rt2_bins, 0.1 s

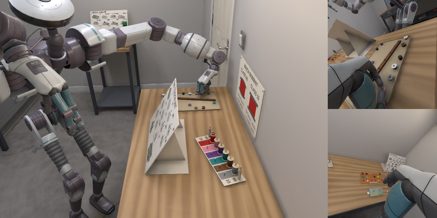R 636 -292 1269, 0 0 -100, 100 0 0, 119, tips 21 -14 152, 30 130 154, 6 130 155. L 450 745 811, 0 -6 -100, 5 100 -6, 3, tips 24 -41 133, 27 -74 136, 8 -54 92. Base. Camera 1231 -547 1643, -56 64 -53, 77 64 -4

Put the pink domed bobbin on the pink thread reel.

0 128 128 128 128 128 128 0 128 128 128 128 128 128 128 128 128 128 128 133 128 128 128 255 128 127 128 128 129 128 128 128 128 128 128 128
